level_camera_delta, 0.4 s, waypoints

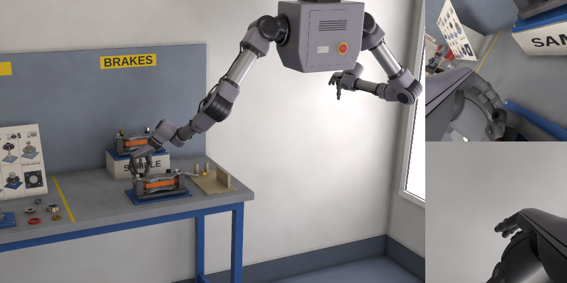R 620 605 2725, -6 90 43, -14 -43 89, 96, tips 15 -12 123, 26 105 124, 5 106 125, -16 106 122, -40 102 103. L -292 848 2172, -2 99 -15, 99 0 -11, 17, tips 10 -31 123, 22 -63 125, 5 -63 126, -12 -42 56, -28 -40 51. Base. Camera 1783, 0 31 95, 100 -1 0

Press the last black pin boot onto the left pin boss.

R500500500t500500500 L500502499500500500523t504510501i501487500m500490499r500502509l500502506 B500500500
